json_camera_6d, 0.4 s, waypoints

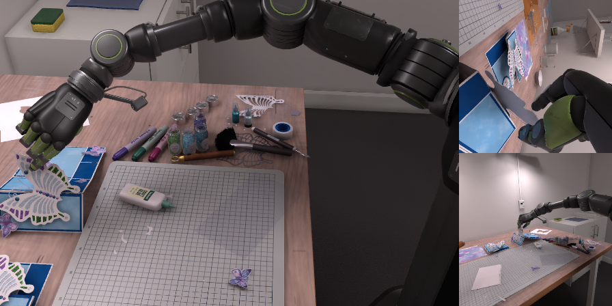R -319 7 861, -65 60 46, -13 51 -85, 16, tips 16 29 113, 18 72 113, 6 50 70, -12 46 64, -26 44 58. Camera 676, 0 -78 -63
{"arm": {"position": [-0.319, 0.007, 0.861], "rotation": [0.746, 0.617, 0.250, -0.132, 0.506, -0.852], "gripper": 0.016, "thumb": [0.016, 0.029, 0.113], "index": [0.018, 0.072, 0.113], "middle": [0.006, 0.050, 0.070], "ring": [-0.012, 0.046, 0.064], "little": [-0.026, 0.044, 0.058]}}

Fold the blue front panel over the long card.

{"arm": {"position": [-0.277, 0.006, 0.857], "rotation": [0.747, 0.616, 0.250, -0.132, 0.506, -0.852], "gripper": 0.016, "thumb": [0.016, 0.029, 0.114], "index": [0.018, 0.073, 0.114], "middle": [0.006, 0.050, 0.070], "ring": [-0.012, 0.046, 0.064], "little": [-0.026, 0.044, 0.057]}}
